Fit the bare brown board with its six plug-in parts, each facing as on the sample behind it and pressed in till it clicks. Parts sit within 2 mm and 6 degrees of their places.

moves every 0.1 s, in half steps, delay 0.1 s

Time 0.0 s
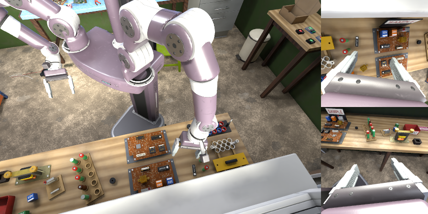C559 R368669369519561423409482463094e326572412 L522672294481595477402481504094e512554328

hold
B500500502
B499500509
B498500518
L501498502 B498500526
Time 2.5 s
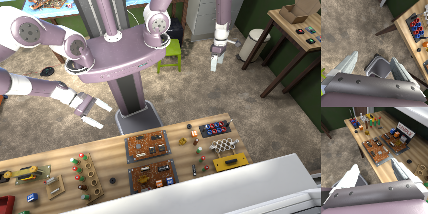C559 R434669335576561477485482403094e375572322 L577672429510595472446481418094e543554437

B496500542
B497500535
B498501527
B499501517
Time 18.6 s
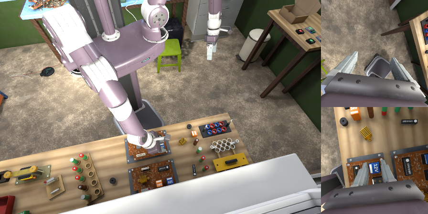C559 R498701310543590510523500403037e450590332 L574672446513595473456481412094e539554451

hold
hold
hold
hold
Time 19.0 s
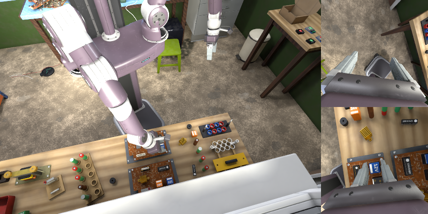C559 R498701310543590511523500403037e450590332 L574673446513595473456481412094e539554451

hold
R498476501500500500509
R505456502500498500500
R530458511498490501500
R555474523498480501500
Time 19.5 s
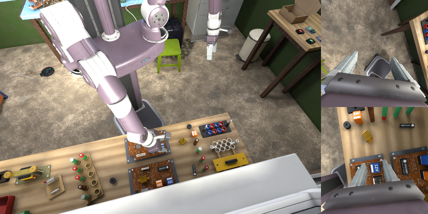C559 R499695311543590511525500403046e450586333 L574672446513595473456481412094e539554451

R570494528501472502500
R574508528501468502500
R572516529501466502500
R568518529500466500500
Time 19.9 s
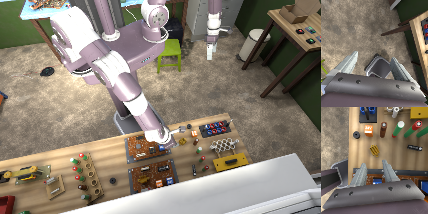C559 R514695317538591519544500410046e459587334 L575673446513595473456481412094e539554451

R557516523498470501500
R543512517498478501500
R523506510499488498500
hold
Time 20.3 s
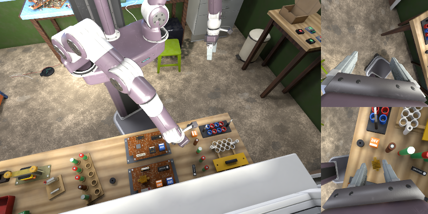C559 R526699321532591525561501421046e469596335 L574673446513595473456481412094e539554451

hold
hold
R497524499500498500500
R499548498500494500500
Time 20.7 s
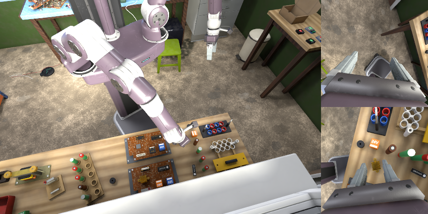C559 R526700321532591525562500421046e469598335 L574672446513595473456481412094e539554451

R497554499
R497542499
R497524499
hold
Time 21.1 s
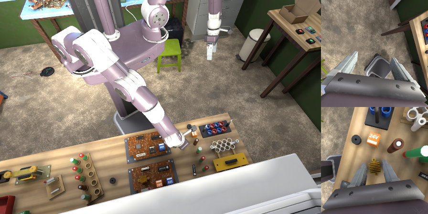C559 R526710321531591526563500423046e469607334 L574672446513595473456481412094e539554451

hold
hold
R496498501500500500460
R496498501500500500460
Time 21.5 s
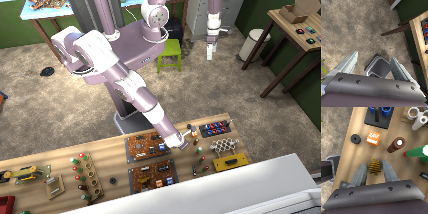C559 R526710321532591526563500423044e469607334 L574673446513595473456481412094e539554451

R498498501500500500460
R498498501500500500490
R498498501500500500490
R498498501499500498490
hold
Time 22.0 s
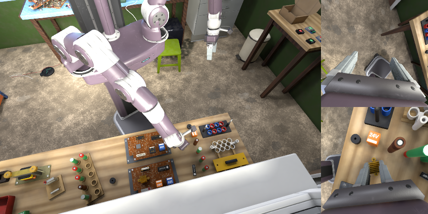C559 R526710321532591526563500423029e469607335 L574672446513595473456481412094e539554451

hold
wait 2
R497472499
R496442500500502500500
R482416499500508500500
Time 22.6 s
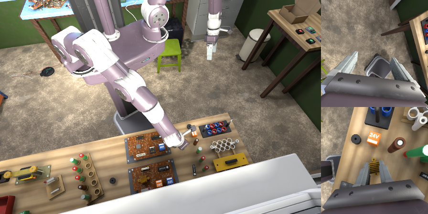C559 R526706320532591526563499422029e469601335 L574673446513595473456481412094e539554451

R462410496503514501500
R432424491503518501500e454412503 Le498500501
R404448487501520502500
R388470485501520502500
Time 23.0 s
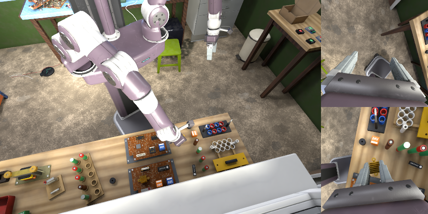C559 R519691319535591523556500417029e463586335 L574673446513595473456481412094e539554451

R384484486501520502500
R384494486501522502500
R383502487501522502500
R382508485501522502500
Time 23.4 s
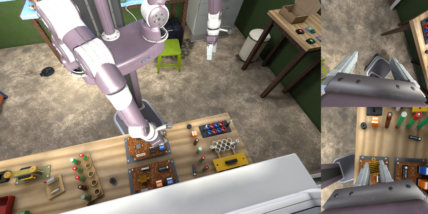C559 R495687316538591517542500409029e449576335 L574673446513595473456481412094e539554451

R384516486499520503500
R398534487499518503500
R418550490501516502500
R451554496501512502500
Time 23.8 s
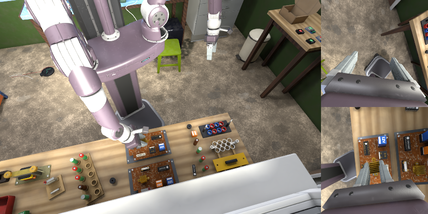C559 R471692313540591511527500404029e433578332 L574672446513595473456481412094e539554451

R480546499
R496526500
R497508499
hold
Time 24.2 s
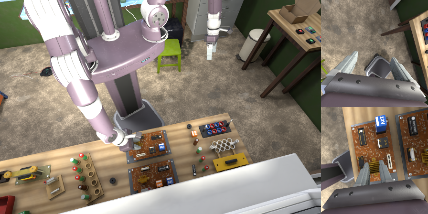C559 R467700312540591510523500403029e432584331 L574672446513595473456481412094e539554451

hold
R499500503
R501504504
R501510502
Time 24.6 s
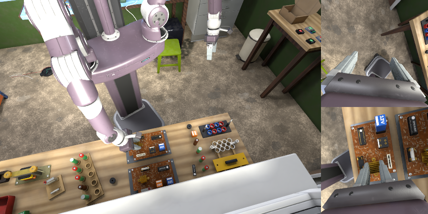C559 R467700313540591510523500403029e432584332 L574672446513595473456481412094e539554451

R498514501
R498516501
R498518501
hold
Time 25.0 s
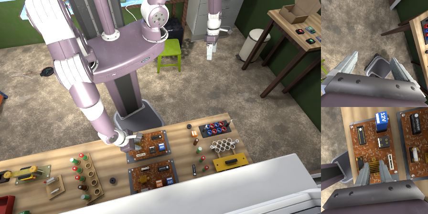C559 R467703313540591510523500403029e433587331 L574672446513595473456481412094e539554451

hold
R497504499
hold
hold
R497512499
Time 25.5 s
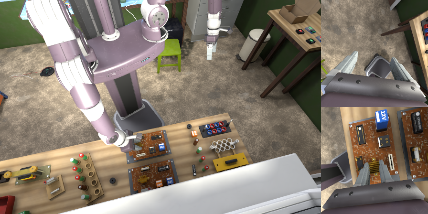C559 R467704313540591510523500403029e433588331 L574673446513595473456481412094e539554451

R497518499
R497524499
R497528499
hold
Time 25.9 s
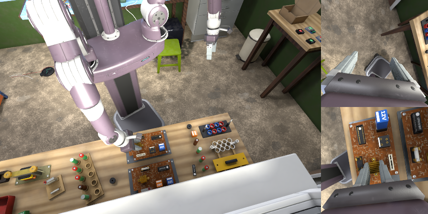C559 R467704313541591510524500403029e433588331 L574673447513595473456481412094e539554451

R500500496500500500500
hold
hold
hold
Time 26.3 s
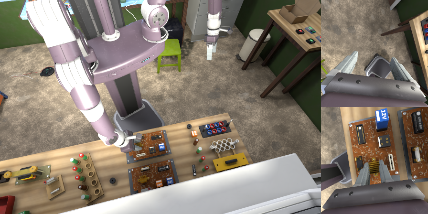C559 R467705313541591510524500403029e432588331 L574672446513595473456481412094e539554451

hold
R500496496
R502494495498502501500
hold
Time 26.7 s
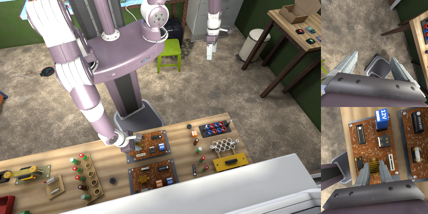C559 R467705313541591510524500403029e433588331 L574672446513595473456481412094e539554451

hold
hold
R502494495498502501510
hold
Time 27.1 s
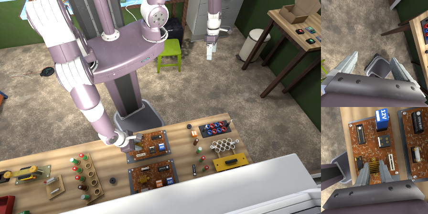C559 R467705312541591509523500403039e433588331 L574672446513595473456481412094e539554451

hold
R497500499500500500500
hold
hold
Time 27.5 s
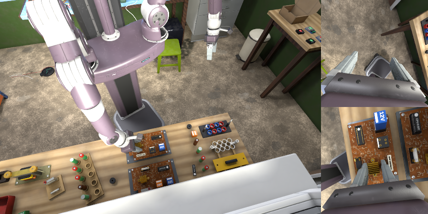C559 R467704312541591509523500403039e433588331 L574672446513595473456481412094e539554451

R498498501
hold
hold
R498476501500500500505
R503452501
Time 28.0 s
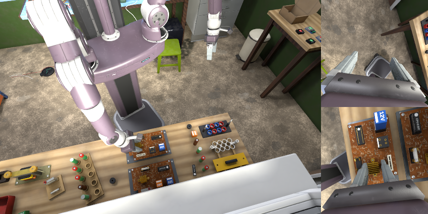C559 R467704312540591509523500403039e433588331 L574672446513595473456481412094e539554451

R525438507
R553440513
R578456518502502499500
R593474521
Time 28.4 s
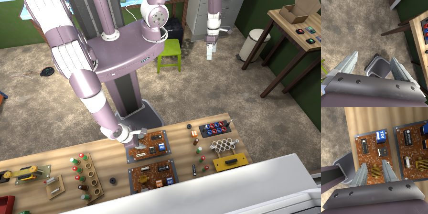C559 R478691314540591509522499403044e438576335 L574672446513595473456481412094e539554451

R598486525
R600492524499502498500
R600496524
R600498522501502497500
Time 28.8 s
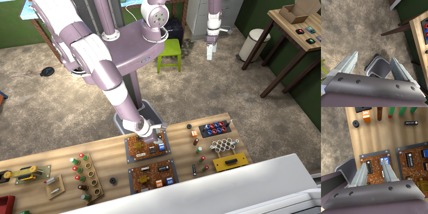C559 R496689319540591508521500402044e448576338 L574673446513595473456481412094e539554451

R600498524501502497500
R602498523501504497500
R602498523
R600498522
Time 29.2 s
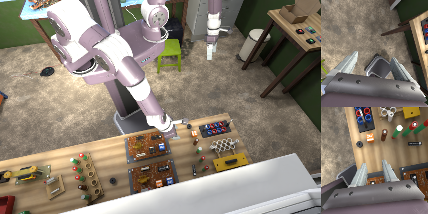C559 R521689325540591508519500402044e465579342 L574672446513595473456481412094e539554451

R597500521499502498500
R590500520
R571504517500502496500
R548506513
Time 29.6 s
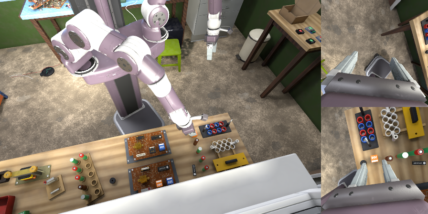C559 R539690329541591508518500402044e476584345 L575673446513595473456481412094e539554451

R524504506
hold
hold
hold
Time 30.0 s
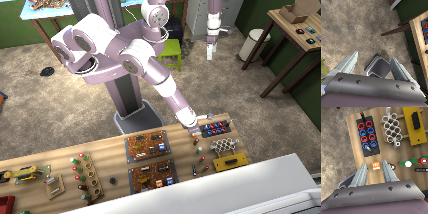C559 R543691330542591508518500402044e478586345 L574672446513595473456481412094e539554451

R497520499500502500494
R497544499
R497560499
R497562499
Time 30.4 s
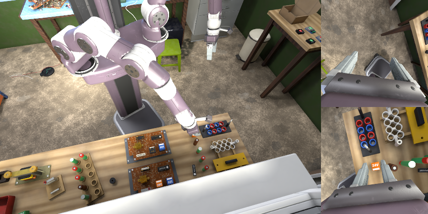C559 R543697329541591508517500402038e478590345 L574672446513595473456481412094e539554451

R496552500
R496536500
R498518501
R498504501
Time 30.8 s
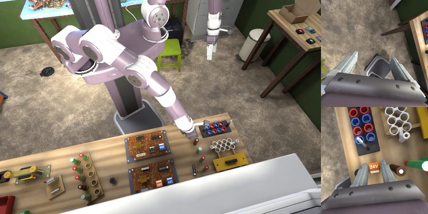C559 R543707329541591508517500402038e479601345 L574672446513595473456481412094e539554451

hold
hold
R498498501498500501462
hold
hold
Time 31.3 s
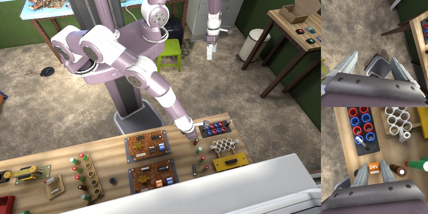C559 R543707329541591507517500402027e479601345 L574672446513595473456481412094e539554451

hold
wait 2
R496472500
R496446500
R490436497500512500500
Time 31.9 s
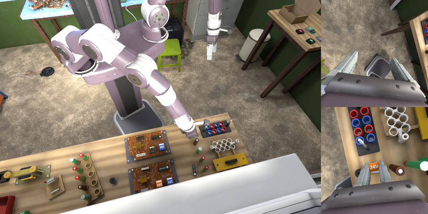C559 R543704329542591507517499401027e479599345 L574673446513595473456481412094e539554451

R483440494502524499500
R471448488500534500500
R460460482500538500500
R451472479500538500500
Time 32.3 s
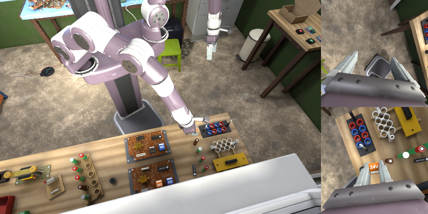C559 R539692327543590499498500400027e477586346 L574673446513595473456481412094e539554451

R445478477501538502500
R443484477501540502500
R443490477501540502500
R442492478498538501500
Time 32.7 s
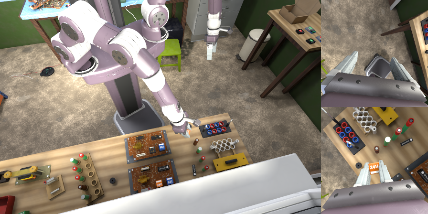C559 R527688322540591487467501406027e470578348 L574673446513595473456481412094e539554451

R441494476498538501500
R441498476500540500500
R441500476501540502500
R441500476501540502500
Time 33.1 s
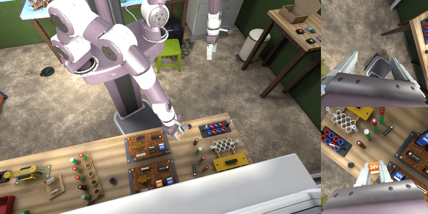C559 R515687317534591476442500418027e464576349 L574672446513595473456481412094e539554451

R442500478498540501500
R442500478498538501500
R442500478500538500500
R442502478500540500500
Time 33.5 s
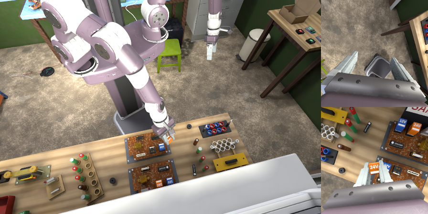C559 R505687313527591468424500435027e460575349 L574673446513595473456481412094e539554451

R442506478500540500500
R442508480500538500500
R444512479500538500500
R445520481499536503500
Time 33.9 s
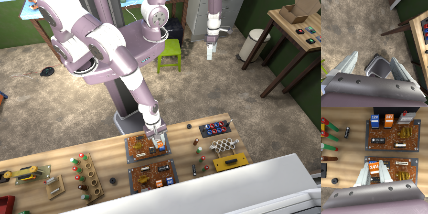C559 R492689308516591462407501463027e456576348 L574672446513595473456481412094e539554451

R450530483499530503500
R470536490500518500500
R488536496
R496522500
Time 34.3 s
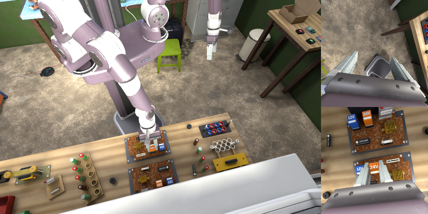C559 R485697305509591460403500477027e455582346 L574672446513595473456481412094e539554451

R498506501
hold
hold
R497502503
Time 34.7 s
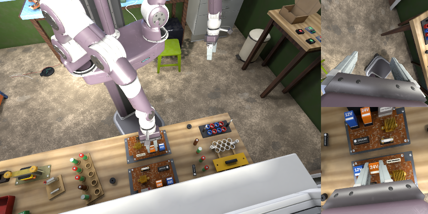C559 R485698305510591460403500477027e455583347 L574673446513595473456481412094e539554451

R497506503498498501500
R497510503
R498512501
R498512501
